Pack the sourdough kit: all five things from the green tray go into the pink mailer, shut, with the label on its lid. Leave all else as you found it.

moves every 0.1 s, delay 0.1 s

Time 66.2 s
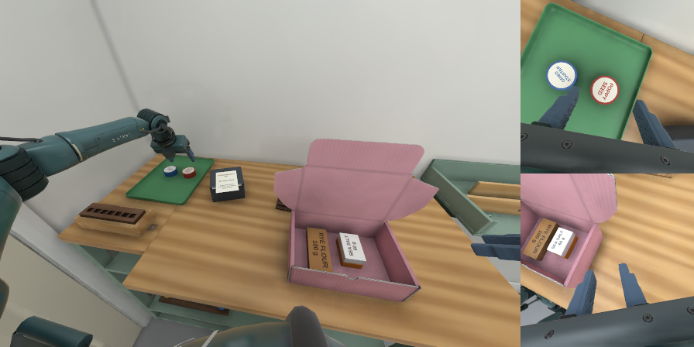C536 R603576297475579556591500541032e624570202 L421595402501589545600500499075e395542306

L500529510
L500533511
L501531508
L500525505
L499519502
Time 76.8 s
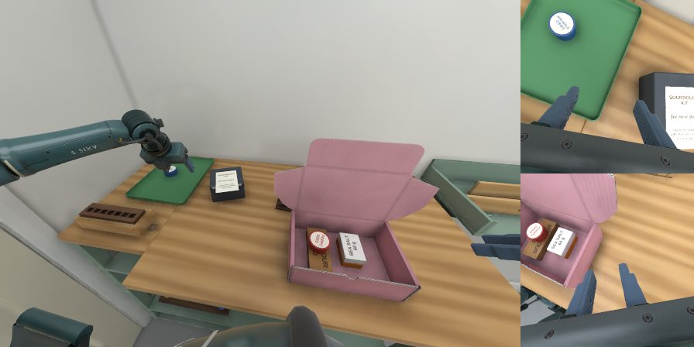C536 R603576297475579556591500541032e624570202 L427588376500589546600500501076e381538292

L456502534501498500500
L458503535500498500500
L463506535500498500500
L469511535501498501500
L481513528501499501500
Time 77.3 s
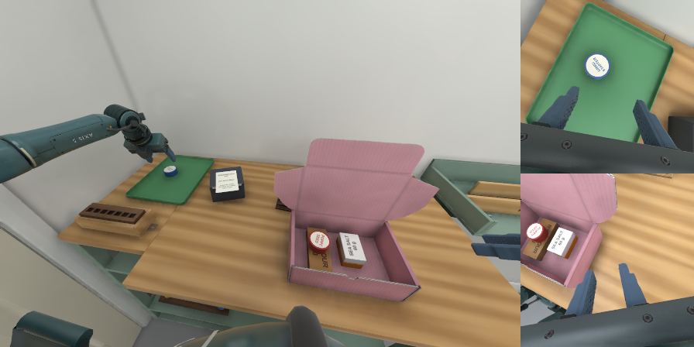C536 R603576297475579556591500541032e624570202 L405590395499589545600499505076e385540297

L492513520
L499508511
hold
hold
hold
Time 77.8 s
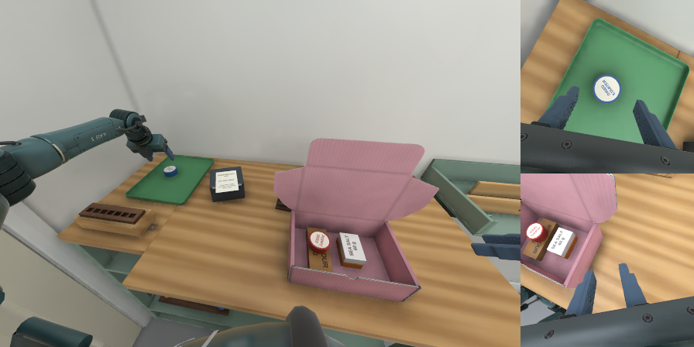C536 R603576297475579556591500541032e624570202 L399595404497589546600500505076e392542304

L501508504
L501518508
L501528511
L500533513
L500531510
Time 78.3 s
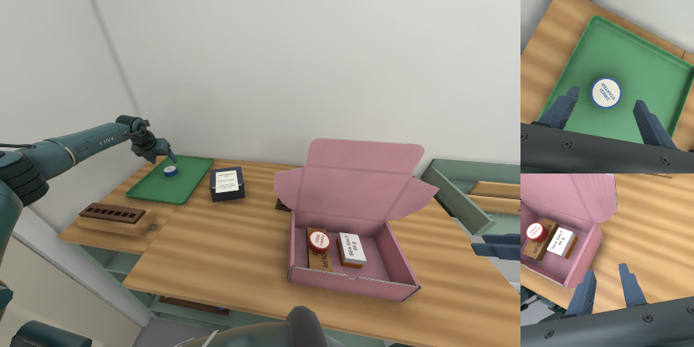C536 R603576297475579556591500541032e624570202 L400602406498589546600500505076e395545306

L500526505
L499520502
L499515501
L500508500
hold
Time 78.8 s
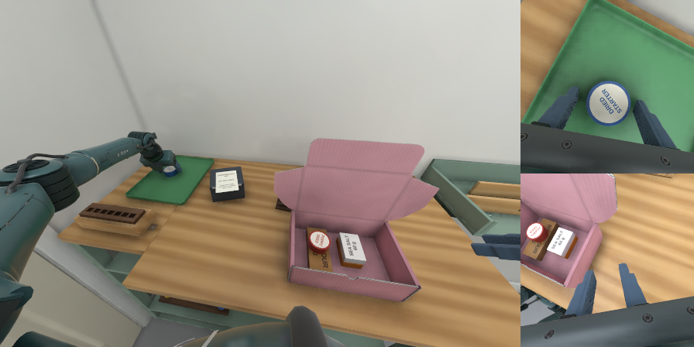C536 R603576297475579556591500541032e624570202 L399615409497589546600500505076e401551310

hold
L500499500500500500497
hold
L500500500500500500497
hold
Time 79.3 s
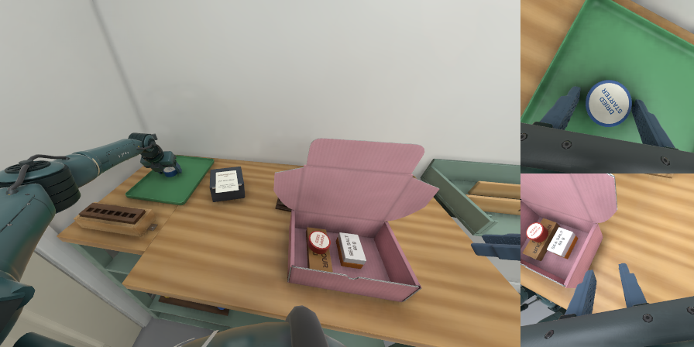C536 R603576297475579556591500541032e624570202 L400615409497589546600500505073e401551310

L500500500500500500497
hold
L500500500500500500497
hold
L500500500500500500497
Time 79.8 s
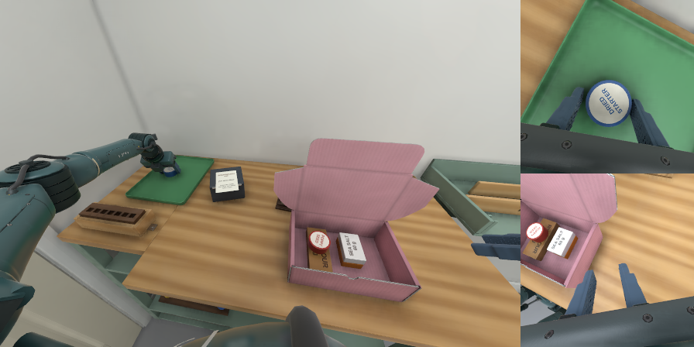C536 R603576297475579556591500541032e624570202 L399615409497589546600500505064e401551310

hold
L500500500500500500497
hold
L500500500500500500497
hold
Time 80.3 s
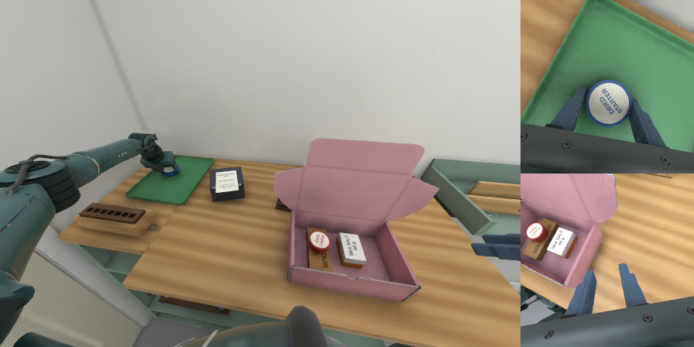C536 R603576297475579556591500541032e624570202 L399615409497589546600500505058e401551310

L500500500500500500497
hold
L500500500500500500497
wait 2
L502488499
L505475498
L507461496
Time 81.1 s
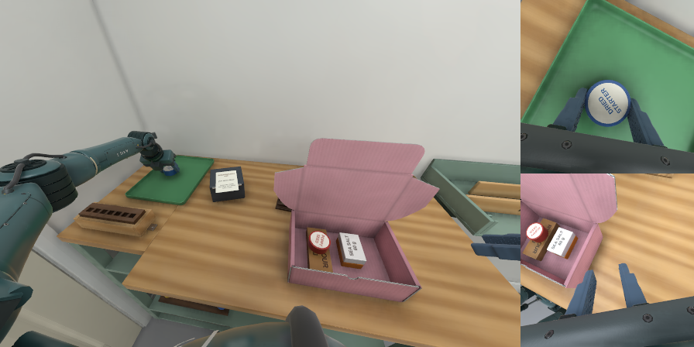C536 R603576297475579556591500541032e624570201 L400614409497589546600500505054e401551310

L510453493e486475491
L516452487
L523457479500501500500
L530470471
L536482465499502500500
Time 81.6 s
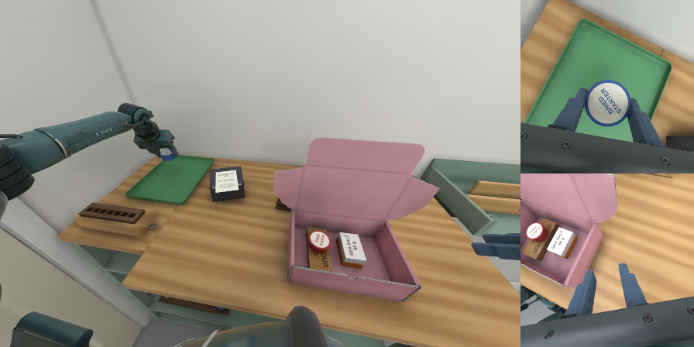C536 R603576297475579556591500541032e625570202 L408589402497588547600500505054e392539304

L539493462
L540498462499502500500
L540501461500502499500
L540500461500503499500
L540500460
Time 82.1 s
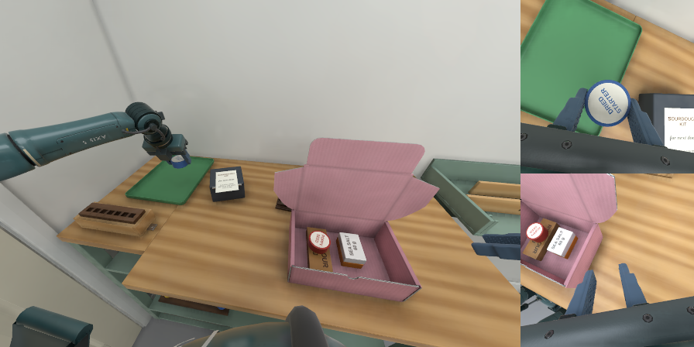C536 R603576297475579556591500541032e625570202 L427586384499588547600500502054e385537296

L540500461499502500500e500497500
L541501461499502500500e504495504
L541501460499503500500e504495505
L540500460
L540499461499502500500
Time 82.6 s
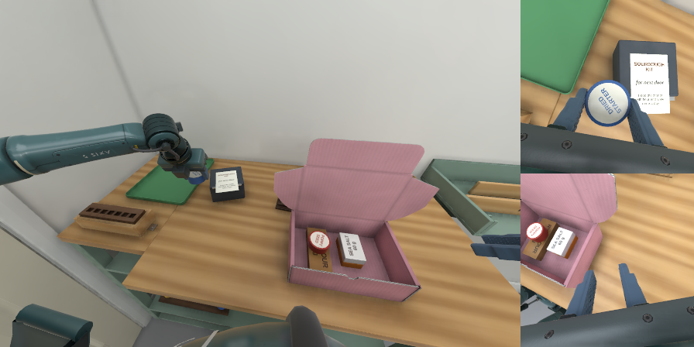C536 R603577297475579556591500541032e624570202 L448586363501589546600500498054e385536296

L540501461499502500500
L541500462500502500500
L542500465500502500500e526494523
L544500466499503500500e534493526
L546500469e541493528
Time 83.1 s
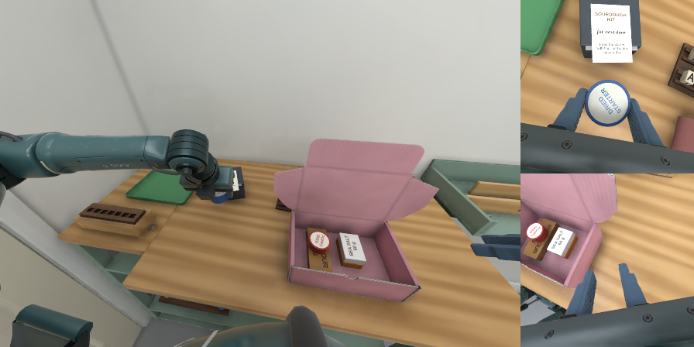C536 R603576297475579556591500541032e624570202 L472586341502589546600500494054e394534305

L547500472500502500500e546493527
L549501475500502500500
L551501478499502500500
L553500481499502499500
L553501484500502499500
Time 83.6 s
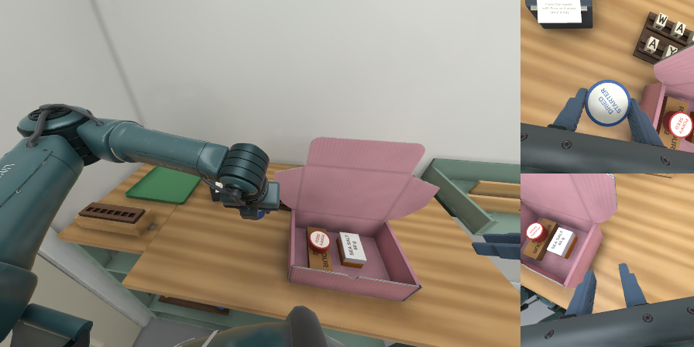C536 R603576297475579556591500541032e625570202 L498586327504589546600501490054e420531319

L554501488500502500500
L555501490500502500500
L555501492500502500500e554497499
L554501492500502499500e551497495
L555500493500502499500e552501491
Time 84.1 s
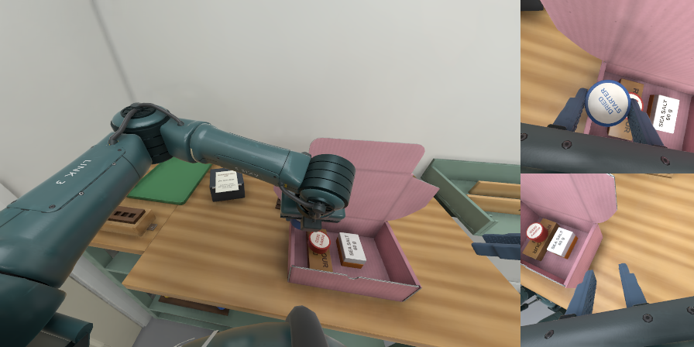C536 R603576297475579556591500541032e625570202 L527587321505589546599501487054e451532322

L555502493500502500500
L553503493500502500500
L549503493
L538503495500501499500
L525503497
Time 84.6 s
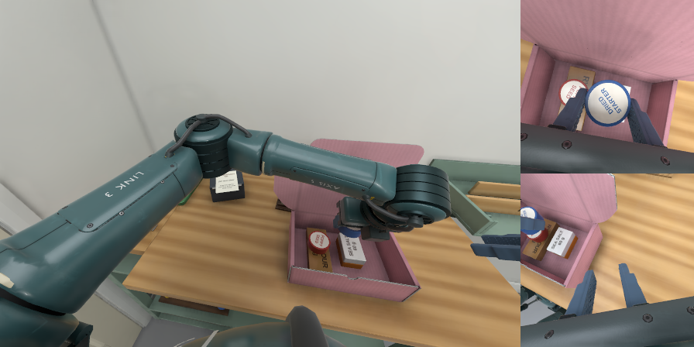C536 R603577297475579556591500541032e624571202 L554588317506589545599501485054e477533315

L512502499
L504500500
hold
hold
hold
L500512501
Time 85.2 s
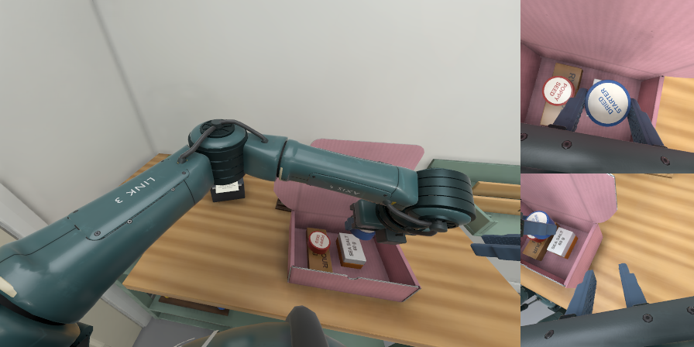C536 R603577297475579556591500541032e624571202 L559589316507589545599500485054e483534312

L500524500
L500531500500501500500
L500530500
L499524500
L499517499500500500513
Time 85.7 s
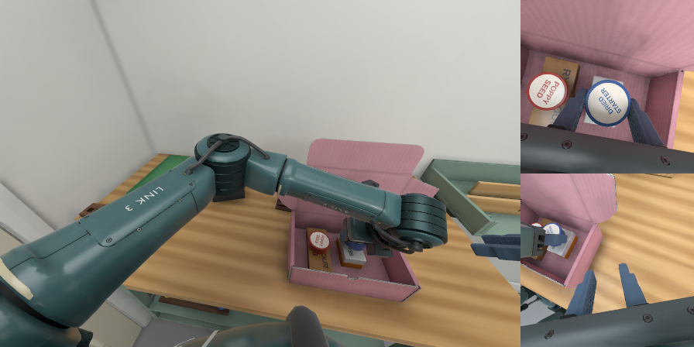C536 R603577297475579556591500541032e624571202 L559602317507589545599500484054e484540312

L500509500
hold
L500500500
hold
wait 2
L500488499
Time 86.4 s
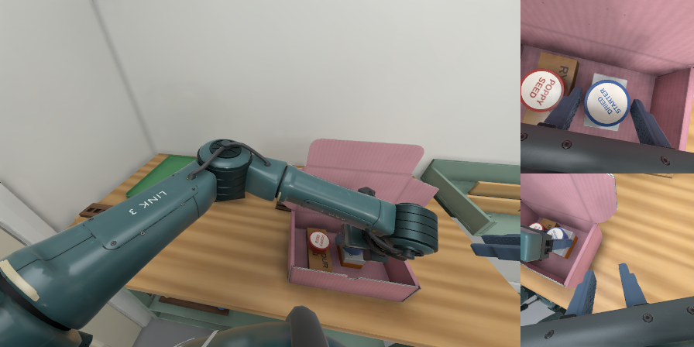C536 R603577297475579556591500541032e624571201 L559605317507589545599500484067e484543312

L499475498
L495463497500501500500
L489458497501502500500
L475465501501505500500
L461477505501508500500
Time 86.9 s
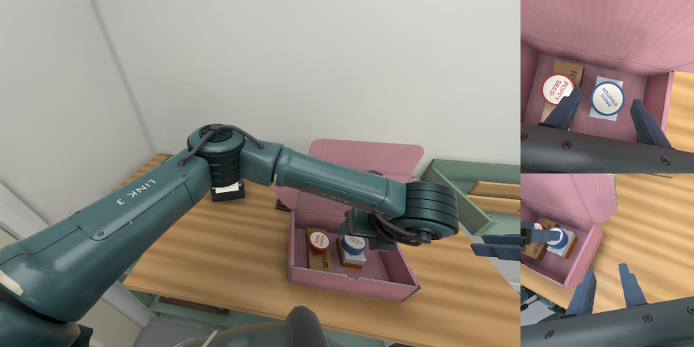C536 R603577297475579556591500541032e624571202 L558593316508589545599500483067e481535313

L451490508500510500500
L448497508501511500500
L448502509501511500500
L448502510501511500500
L449501511501511500500
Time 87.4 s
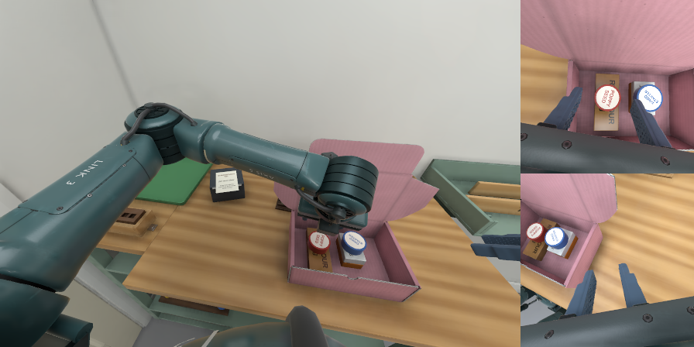C536 R603577297475579556591500541032e624571201 L535585319516588545594500467067e453531322

L450499512501512501497e434498495
L451498514501512501500e432500489
L450496516501513500497e430502481
L451495518501513500500e431502474
L452493520501513500497
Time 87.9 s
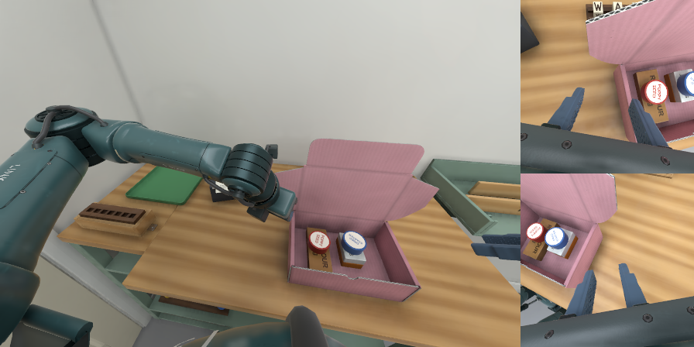C536 R603576297475579556591500541032e624571202 L506584326527587542583501445062e417532318

L454492521501513500500
L455491522501514500497
L455491524501514500500
L455490525502514500497
L455490525502514500500
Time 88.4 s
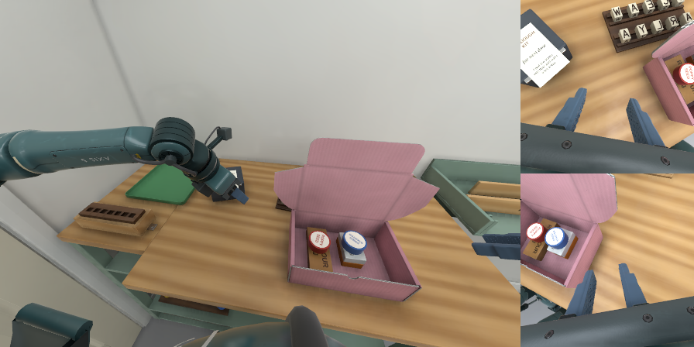C536 R604576297475579556591500541032e625570202 L481579338537586535567501426056e388535300

L456489525502515501497e479502473
L458489524502514501500e485501479
L461490523502513500497e490500484
L470494517501510500500
L479495512501507500497
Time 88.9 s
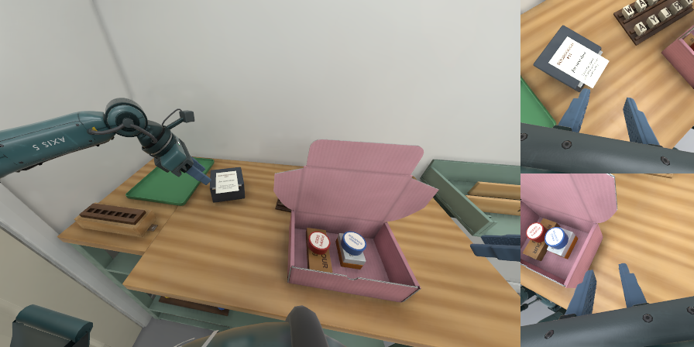C536 R603577297475579556591500541032e624571202 L458574350545585527547503412047e377537286

L490497506
L497500501500501501497
L500500500
L500500500500500500497
hold
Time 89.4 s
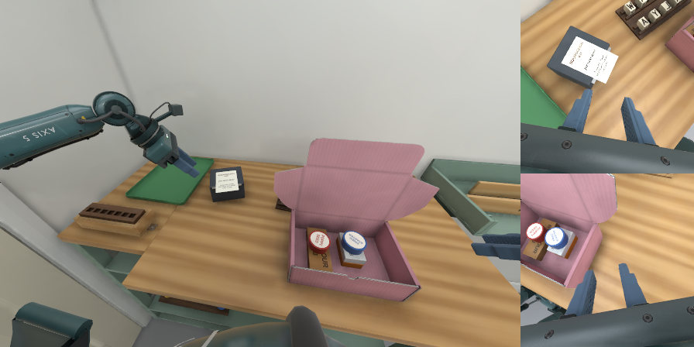C536 R603576297475579556591500541032e624570202 L452573353546585524541504409041e377537285

hold
B497497500
B492491501
B486484503
L501499499501500500497 B481478504
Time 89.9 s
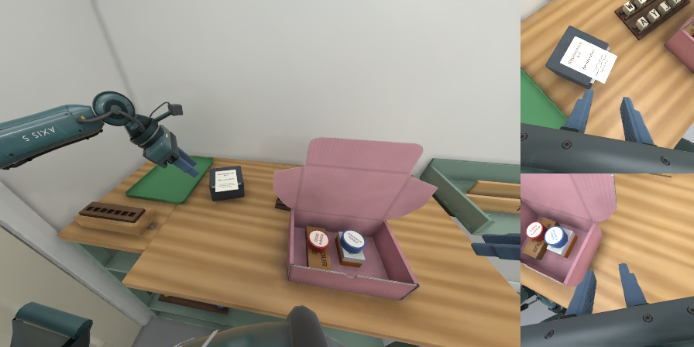C536 R604576297475579556591500541032e625570201 L452573353547585524541503409038e377537285

B476472504
B473468504
B471466505
B470465506
B470465506
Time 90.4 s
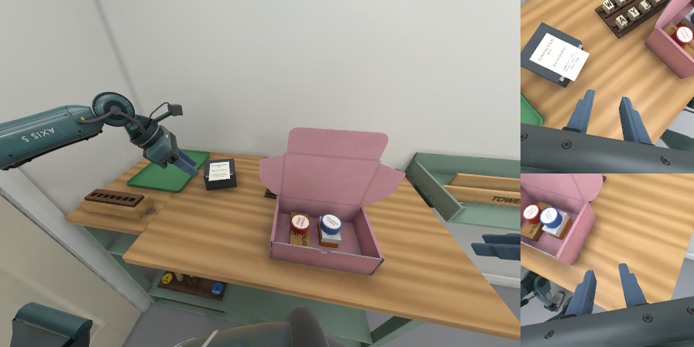C536 R603576297475579556591500541032e626570200 L452573354547585525541504409035e378537283

B471466505
B473468505
B477473504
B481478504
B486484502
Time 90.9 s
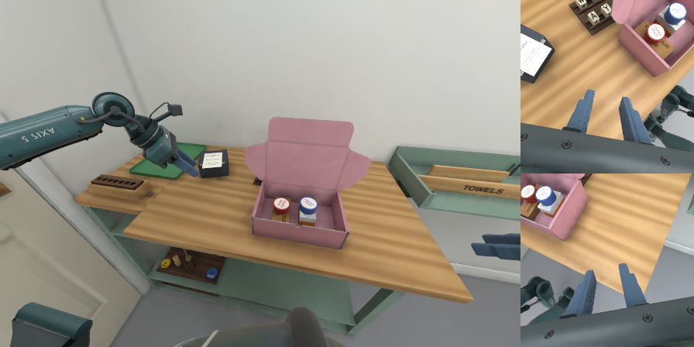C536 R603576297475579556591500541032e624570202 L452573354547585525541504409035e376537285

B491490502
hold
hold
hold
hold
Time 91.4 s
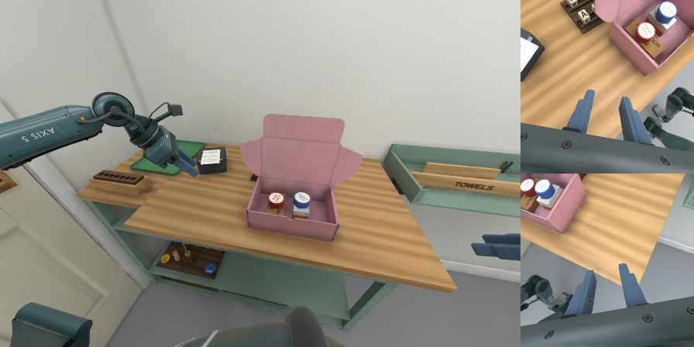C536 R603576297475579556591500541032e624570202 L452573354547585525541504409035e376537285

hold
hold
R498500502503498501503 L501500505500501501500
R495500505507495503500 L502500510499502503500
R492501507511492505500 L502500516498504504500
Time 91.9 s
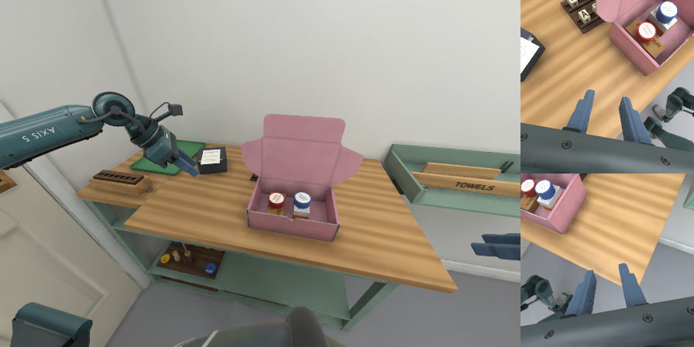C536 R603576298474578557591500542034e624571202 L453573354546585525540504409035e377537286

R490501509514490505500 L503499520498505505500
R489500511515489505500 L504499524498506505500
R488499514515488505500 L505499527498506506500
R486498517514487505500 L507499527498507506500
R485497521512486504500 L509497526498509506500
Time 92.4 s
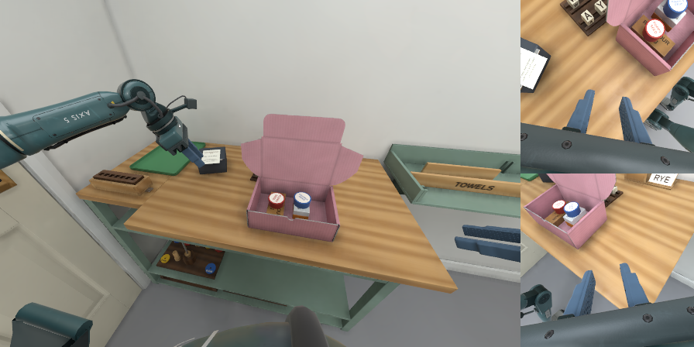C536 R598576303456559567582495557035e618582201 L454572365540590517531504405035e386534298

R483495528510484501500 L511496525499510505500
R482494533507483498500 L513496523499509503500
R483493533503484496500 L513496517499508502500
R486493531500487495500e516474542 L512496512499508501500
R489493531498489494500e509480547 L512495510500508500500
